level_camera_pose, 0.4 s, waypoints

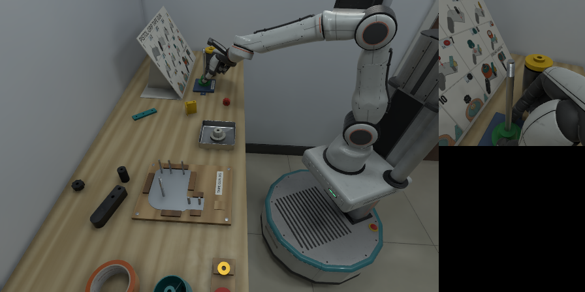R -56 578 1051, -53 85 5, 1 -5 100, 15, tips 22 40 176, 22 90 178, 9 63 89, -14 60 80, -31 59 72. Base. Camera 1481, 1 70 71, 100 -2 0
R486645513447585505501495600015t500500500i500500500m500500500r500500500l500500500 B500500500

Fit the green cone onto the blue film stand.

R486645513447585505502495600021t500495500i500506500m500500501r500500501l501499501 B501500500
